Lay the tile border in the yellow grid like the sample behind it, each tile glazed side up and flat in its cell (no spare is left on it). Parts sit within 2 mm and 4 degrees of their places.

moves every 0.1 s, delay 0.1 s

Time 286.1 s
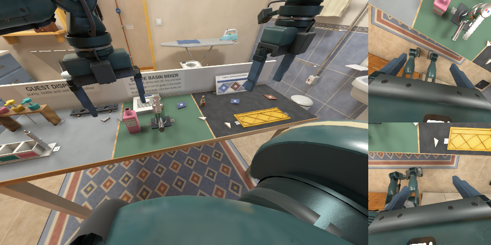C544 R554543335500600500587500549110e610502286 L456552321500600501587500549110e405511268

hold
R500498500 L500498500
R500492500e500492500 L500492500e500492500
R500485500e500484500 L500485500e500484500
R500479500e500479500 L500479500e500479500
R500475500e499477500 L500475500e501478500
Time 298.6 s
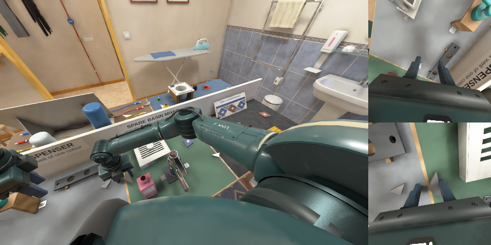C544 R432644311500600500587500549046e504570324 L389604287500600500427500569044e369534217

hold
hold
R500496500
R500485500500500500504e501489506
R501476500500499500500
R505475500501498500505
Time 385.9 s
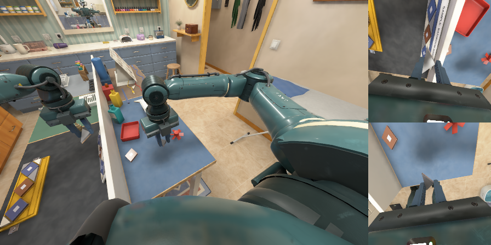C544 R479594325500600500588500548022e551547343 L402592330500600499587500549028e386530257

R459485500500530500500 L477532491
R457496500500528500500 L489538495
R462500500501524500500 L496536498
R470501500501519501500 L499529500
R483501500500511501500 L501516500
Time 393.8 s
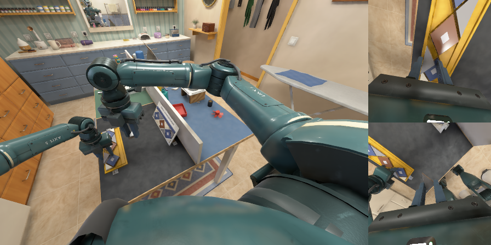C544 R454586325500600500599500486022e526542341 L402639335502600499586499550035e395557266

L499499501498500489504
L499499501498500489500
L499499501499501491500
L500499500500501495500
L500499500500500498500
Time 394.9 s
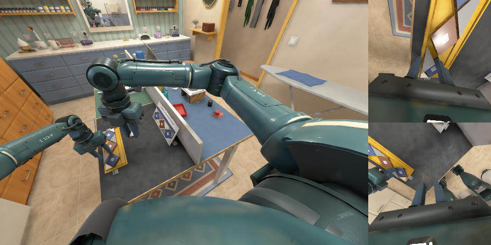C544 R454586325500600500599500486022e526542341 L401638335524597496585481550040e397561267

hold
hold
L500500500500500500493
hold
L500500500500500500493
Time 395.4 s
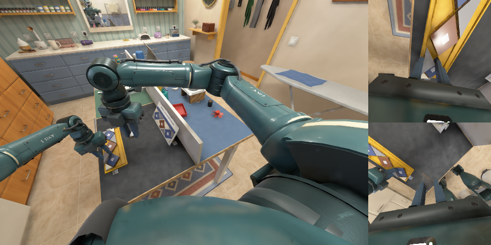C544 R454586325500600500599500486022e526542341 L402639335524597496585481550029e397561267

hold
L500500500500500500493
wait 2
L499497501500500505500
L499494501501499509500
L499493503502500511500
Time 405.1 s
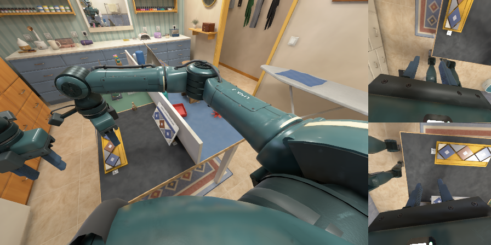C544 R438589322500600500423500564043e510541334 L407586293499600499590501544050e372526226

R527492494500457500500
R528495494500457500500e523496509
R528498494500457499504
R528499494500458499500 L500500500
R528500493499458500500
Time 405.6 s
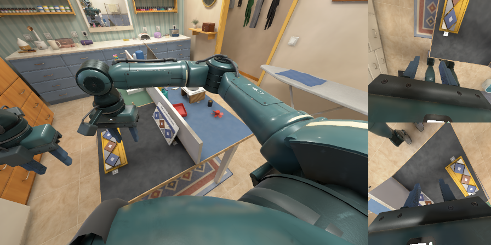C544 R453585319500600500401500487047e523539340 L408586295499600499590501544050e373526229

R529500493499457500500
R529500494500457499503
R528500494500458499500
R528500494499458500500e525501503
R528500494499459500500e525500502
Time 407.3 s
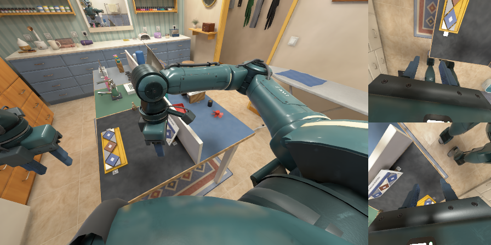C544 R481586313500600500502500400053e549542343 L408586295499600499590501544050e373526229

B500495500
B500493499
R500500500 B500491499
B501490499
B501488499
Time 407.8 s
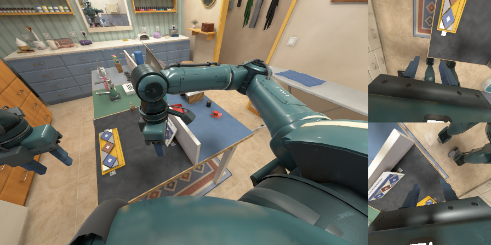C544 R482586313500600500502500400053e549542343 L408586295499600499590501544050e373526230

B500486499
B500485499
B500484499
B501482498
B501480498
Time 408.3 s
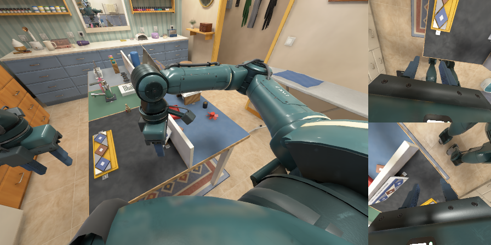C544 R481586313500600500502500400053e549542343 L408586295499600499590501544050e373526229

B501478498
B500477498
B500476498
B501474498
B501473498
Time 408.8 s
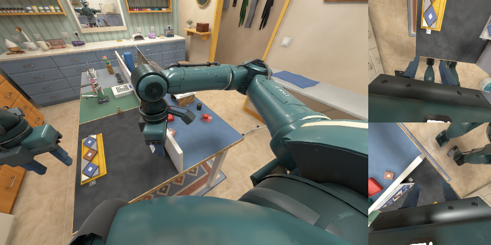C544 R482586313500600500502500400053e549542343 L408586295499600499590501544050e373526229

B501472498
B500470498
B500469498
B501468497
B501467497
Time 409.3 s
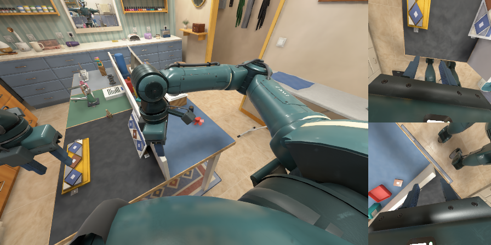C544 R482586313500600500502500400053e549542343 L408586295499600499590501544050e373526229

B501466497
B501466497
B501465497
B501464497
B501463497
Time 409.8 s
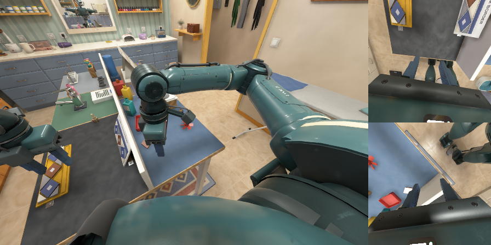C544 R482586313500600500502500400053e549542343 L408586295499600499590501544050e373526229

B501462497
B501462497
B501461497
B501461497
B501461497
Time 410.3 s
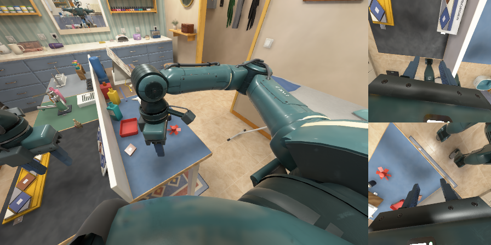C544 R482586313500600500502500400053e549542343 L408586295499600499590501544050e373526229

B501460497
B501460497
B501460497
B501460496
B501460496
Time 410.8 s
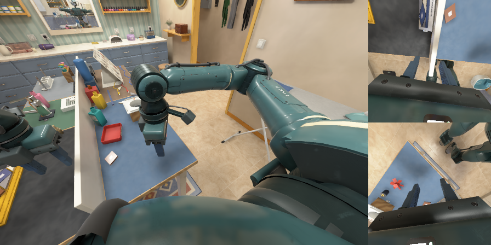C544 R481586313500600500502500400053e549542343 L408586295499600499590501544050e373526229

B501460497
B501460497
B501461497
B500461497
B500461497
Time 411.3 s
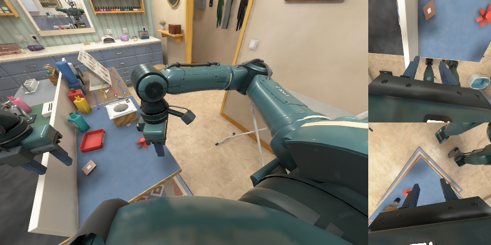C544 R481586313500600500502500400053e549542343 L408586295499600499590501544050e373526229

B501462497
B501463497
B501463497
B501464497
B501464497
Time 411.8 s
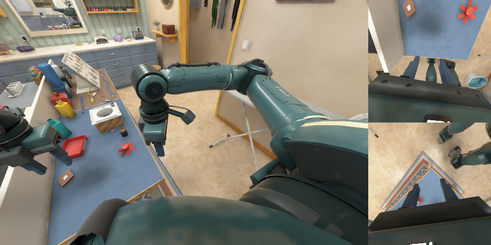C544 R482586313500600500502500400053e549542343 L408586295499600499590501544050e373526229

B501465497
B501466497
B501467497
B501468497
B501470498
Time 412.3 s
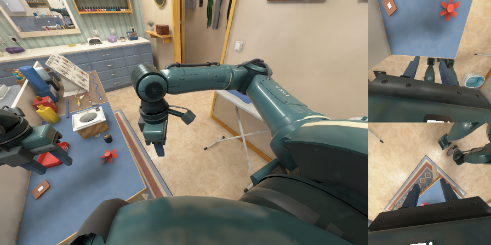C544 R481586313500600500502500400053e549542343 L408586295499600499590501544050e373526229

B500471498
B500472498
B501473498
B501474498
B501475498
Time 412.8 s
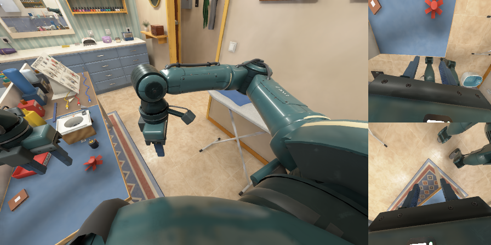C544 R481586313500600500502500400053e550542344 L408586295499600499590501544050e374526230

B500477498
B500479498
B501480498
B501482498
B500483499
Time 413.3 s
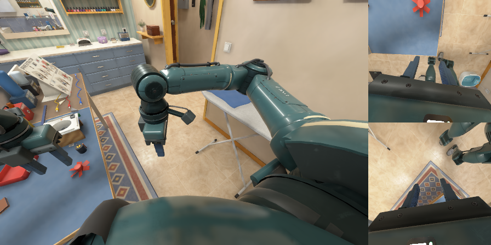C544 R481586313500600500502500400053e549542344 L408586295499600499590501544050e373526230

B500485499
B500486499
B501488499
B501490499
B500491499
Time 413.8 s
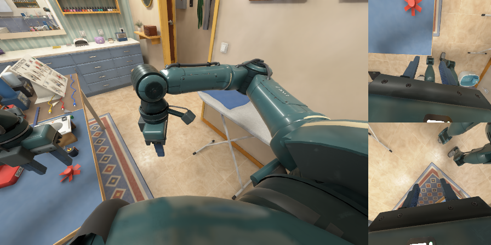C544 R481586313500600500502500400053e549542344 L408586295499600499590501544050e374526230

B500493499
B500495500
B500497500
hold
B501499501
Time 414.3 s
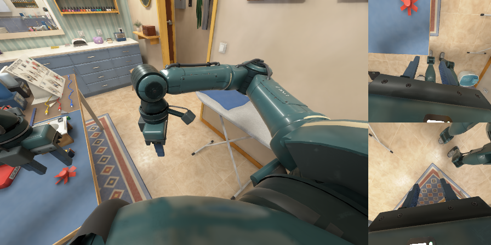C544 R481586313500600500502500400053e549542343 L408586295499600499590501544050e373526229

B504497503
B507495506
B511492509
B515490512
B518488515
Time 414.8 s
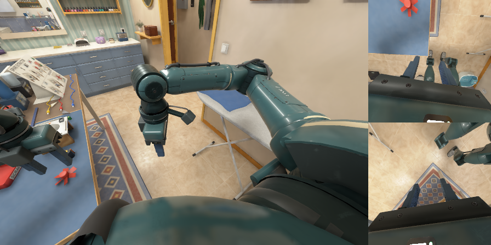C544 R481586313500600500502500400053e548542345 L408586295499600499590501544050e373526230

B521486518
B525483520
B528481523
B531479526
B534478528
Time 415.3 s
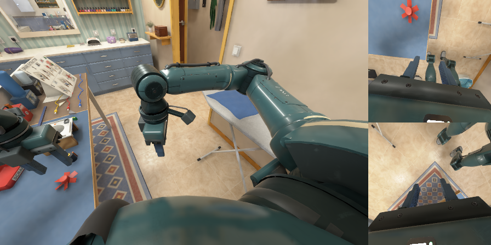C544 R481586313500600500502500400053e549542343 L408586295499600499590501544050e373526229

B537476530
B540474533
B543472535
B545471537
B547470539
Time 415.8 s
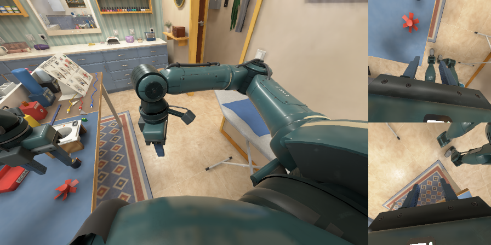C544 R481586313500600500502500400053e549542343 L408586295499600500590501544050e373526229

B549469541
B551467542
B553466543
B554465544
B556465545
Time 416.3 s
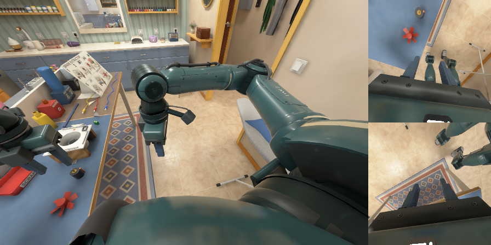C544 R481586313500600500502500400053e549542343 L408586295499600499590501544050e373526229

B557465546
B557464547
B558463548
B558463548
B558463547
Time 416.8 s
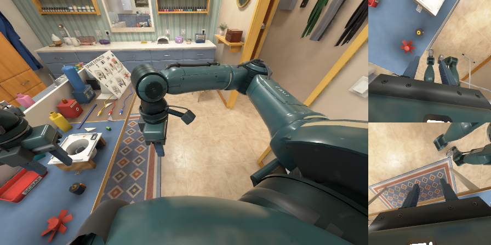C544 R481586313500600500502500400053e549542343 L408586295499600499590501544050e373526229

B558464547
B558464547
B557464547
B555465546
B554465545
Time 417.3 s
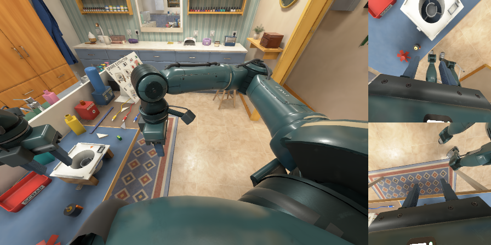C544 R481586313500600500502500400053e549542343 L408586295499600499590501544050e373526229

B554466543
B552467542
B550468541
B548469540
B546470538
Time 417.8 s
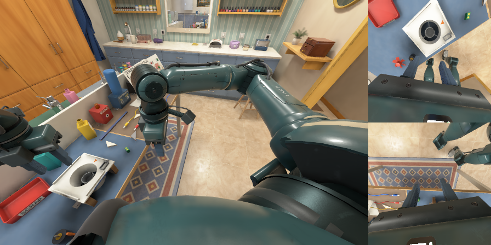C544 R481586313500600500502500400053e549542343 L408586295499600499590501544050e373526229

B544472536
B541473534
B538475532
B535477529
B532479526
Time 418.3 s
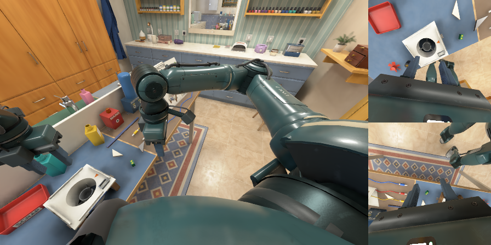C544 R481586313500600500502500400053e549542343 L408586295499600499590501544050e373526229

B530481524
B527482522
B523484519
B519487516
B516490514
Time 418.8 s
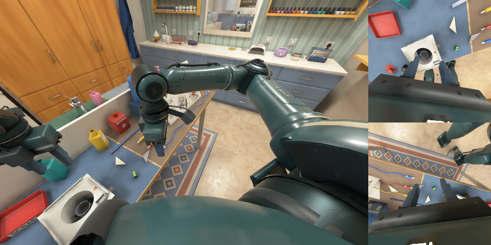C544 R482586313500600500502500400053e548542345 L408586295499600499590501544050e373526230

B512492511
B509494507
B505496504
hold
hold
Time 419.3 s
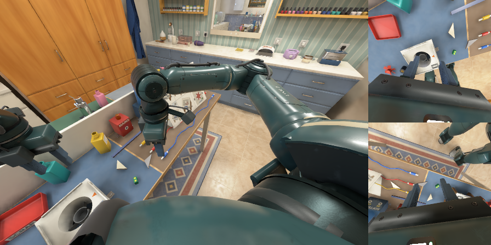C544 R481586313500600500502500400053e549542343 L408586295499600499590501544050e373526229

hold
hold
hold
B500498504
B500493513
